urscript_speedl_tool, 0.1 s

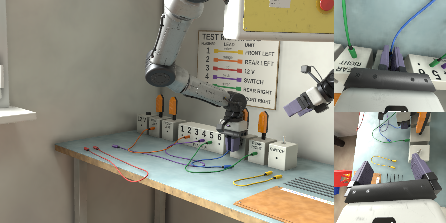R 420 230 1434, -69 61 39, 56 12 82, 94. L 254 406 1625, 3 100 3, -70 0 72, 11. Base. Camera 456, 0 17 99, 100 -2 0

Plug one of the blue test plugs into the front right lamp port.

speedl(in_tool([0.000, 0.000, 0.000, 0.00, 0.00, 0.00]), a=5) # right
rq_move(0) # right
speedl(in_tool([-0.009, 0.003, -0.002, 0.00, 0.00, 0.00]), a=5) # left
rq_move(255) # left
set_base([0.000, 0.000, 0.00])
